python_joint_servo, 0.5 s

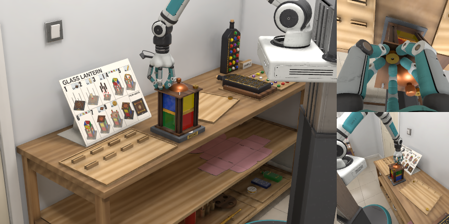R joints 24 47 101 0 32 146, 547 -217 225, 0 0 -100, -98 -18 0, 30, tips 0 -24 147, 22 -7 145, 13 19 146, -13 18 146, -22 -7 146. Torso joints 860. Base. Camera 449 1872 988, 3 -92 -39, -100 -4 1
arm.servo_j([0.419, 0.820, 1.762, -0.005, 0.560, 2.547])
arm.gripper.move(0.030)
arm.move_thumb(0.000, -0.024, 0.147)
arm.move_index(0.022, -0.007, 0.145)
arm.move_middle(0.013, 0.019, 0.146)
arm.move_ring(-0.013, 0.018, 0.146)
arm.move_little(-0.022, -0.007, 0.146)
torso.move(0.860)
base.move(0.000, 0.000, 0.000)

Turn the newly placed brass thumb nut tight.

arm.servo_j([0.421, 0.817, 1.767, 0.002, 0.553, 1.480])
arm.gripper.move(0.032)
arm.move_thumb(0.000, -0.023, 0.147)
arm.move_index(0.022, -0.007, 0.146)
arm.move_middle(0.014, 0.019, 0.146)
arm.move_ring(-0.014, 0.020, 0.147)
arm.move_little(-0.022, -0.007, 0.147)
